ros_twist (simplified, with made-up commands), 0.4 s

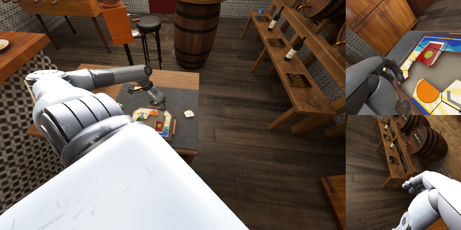R 560 -232 1346, 0 0 -100, 100 0 0, 96, tips 17 -13 122, 29 106 123, 6 107 125, -18 107 121. L 345 452 877, 1 -2 -100, -30 95 -2, 22, tips 17 -20 107, 26 -73 109, 6 -44 75, -13 -40 67. Base. Head 47 57. Camera 97 51 1513, 37 40 -84, 73 -68 0

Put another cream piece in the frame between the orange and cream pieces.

right_twist: {linear: {x: 0.000, y: 0.000, z: 0.000}, angular: {x: 0.00, y: 0.00, z: 0.00}}
right_gripper: {position: 0.096}
right_thumb: {thumb_x: 0.000, thumb_y: 0.000, thumb_z: 0.000}
right_index: {index_x: 0.000, index_y: 0.000, index_z: 0.000}
right_middle: {middle_x: 0.000, middle_y: 0.000, middle_z: 0.000}
right_ring: {ring_x: 0.000, ring_y: 0.000, ring_z: 0.000}
left_twist: {linear: {x: 0.068, y: 0.095, z: -0.005}, angular: {x: 0.00, y: -0.02, z: 1.18}}
left_gripper: {position: 0.021}
left_thumb: {thumb_x: 0.000, thumb_y: 0.000, thumb_z: 0.000}
left_index: {index_x: 0.000, index_y: 0.000, index_z: 0.000}
left_middle: {middle_x: 0.000, middle_y: 0.000, middle_z: 0.000}
left_ring: {ring_x: 0.000, ring_y: 0.000, ring_z: 0.000}
cmd_vel: {linear: {x: 0.000, y: 0.000}, angular: {z: 0.000}}
head: {pan: 0.00, tilt: 0.00}
